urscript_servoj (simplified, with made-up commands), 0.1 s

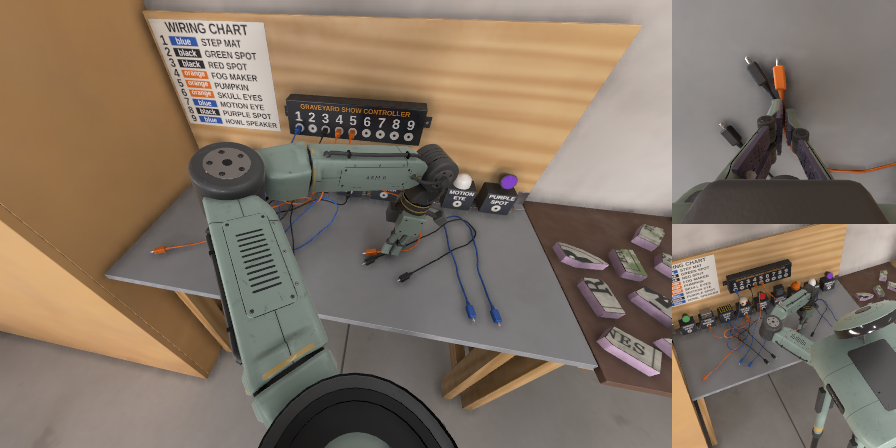R joints -45 104 95 110 -98 -90 -161, 681 -42 29, -2 18 -98, 99 11 0, 3. Torso joints 617. Base. Head 11 46. Camera 235 16 548, 69 13 -71, 19 -98 0
servoj([-0.7776, 1.8213, 1.6534, 1.9275, -1.7181, -1.5775, -2.8117])
rq_move(250)
set_torso([0.617])
set_base([0.000, 0.000, 0.0000])
set_head([0.1931, 0.7949])

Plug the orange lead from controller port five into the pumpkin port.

servoj([-0.7659, 1.8239, 1.6370, 1.9005, -1.7119, -1.5900, -2.7039])
rq_move(254)
set_base([0.000, 0.000, 0.0001])
